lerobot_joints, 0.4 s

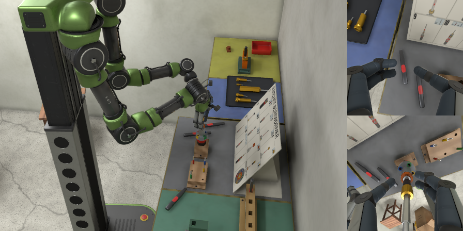R joints -34 9 95 21 -68 147, 474 88 1031, 1 1 -100, -43 -90 -1, 41, tips 0 -30 146, 12 29 147, -12 29 146. L joints 22 -7 98 50 -81 51, 520 279 984, 58 0 -82, 0 -100 0, 32, tips 0 25 130, 12 -24 131, -12 -24 131. Torso joints 832. Base. Camera 424 -1361 2223, -4 78 -62, 100 4 -2
{"right_j1.pos": -33.9, "right_j2.pos": 8.7, "right_j3.pos": 94.9, "right_j4.pos": 20.7, "right_j5.pos": -68.4, "right_j6.pos": 147.4, "right_grip.pos": 33, "right_thumb_x.pos": 0.0, "right_thumb_y.pos": -29.7, "right_thumb_z.pos": 145.9, "right_index_x.pos": 11.5, "right_index_y.pos": 28.6, "right_index_z.pos": 146.7, "right_middle_x.pos": -11.5, "right_middle_y.pos": 28.7, "right_middle_z.pos": 146.5, "left_j1.pos": 22.4, "left_j2.pos": -6.6, "left_j3.pos": 97.7, "left_j4.pos": 50.4, "left_j5.pos": -81.1, "left_j6.pos": 51.0, "left_grip.pos": 25, "left_thumb_x.pos": 0.0, "left_thumb_y.pos": 25.1, "left_thumb_z.pos": 129.5, "left_index_x.pos": 11.5, "left_index_y.pos": -23.6, "left_index_z.pos": 130.9, "left_middle_x.pos": -11.5, "left_middle_y.pos": -24.0, "left_middle_z.pos": 130.9, "t1.pos": 832.1, "forward.pos": 0.0, "left.pos": 0.0, "turn_left.pos": 0.0}

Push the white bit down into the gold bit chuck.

{"right_j1.pos": -34.0, "right_j2.pos": 9.0, "right_j3.pos": 98.1, "right_j4.pos": 20.0, "right_j5.pos": -72.4, "right_j6.pos": 149.0, "right_grip.pos": 33, "right_thumb_x.pos": 0.0, "right_thumb_y.pos": -29.6, "right_thumb_z.pos": 146.0, "right_index_x.pos": 11.5, "right_index_y.pos": 29.0, "right_index_z.pos": 146.7, "right_middle_x.pos": -11.5, "right_middle_y.pos": 28.8, "right_middle_z.pos": 146.4, "left_j1.pos": 22.4, "left_j2.pos": -6.6, "left_j3.pos": 98.0, "left_j4.pos": 50.4, "left_j5.pos": -81.3, "left_j6.pos": 51.2, "left_grip.pos": 25, "left_thumb_x.pos": 0.0, "left_thumb_y.pos": 24.5, "left_thumb_z.pos": 129.8, "left_index_x.pos": 11.5, "left_index_y.pos": -23.7, "left_index_z.pos": 130.8, "left_middle_x.pos": -11.5, "left_middle_y.pos": -24.1, "left_middle_z.pos": 130.9, "t1.pos": 830.9, "forward.pos": 0.1, "left.pos": -0.1, "turn_left.pos": 0.0}
